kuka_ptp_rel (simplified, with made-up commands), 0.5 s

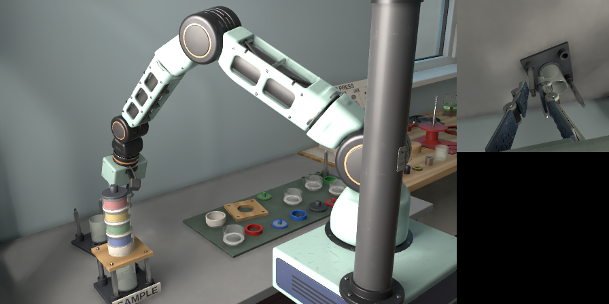R joints -25 53 -10 82 7 24 8, 680 201 872, 37 4 -93, -12 99 0, 21. Torso joints 389. Base. Camera -412 620 1436, 76 -55 -34, -60 -80 -3

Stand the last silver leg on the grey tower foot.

PTP_REL {A1 -0.20, A2 -4.53, A3 -0.61, A4 0.63, A5 -0.46, A6 3.83, A7 0.08}
